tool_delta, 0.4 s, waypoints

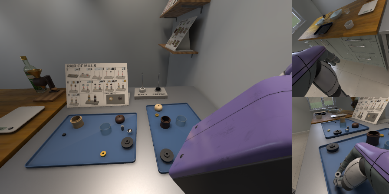R 237 415 244, -36 77 -53, -86 -4 51, 2, tips 15 34 124, 16 58 126, 6 44 69, -10 40 61. L -500 207 -328, 0 100 0, 78 0 -62, 96, tips 15 12 123, 21 -106 124, 4 -106 125, -13 -107 122. Base. Head -52 31. Camera 1343, 0 51 86, 100 0 0

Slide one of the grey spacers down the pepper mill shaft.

R503500496500500500498t501509497i501491497m500500496r500501496 B500500500 E500500
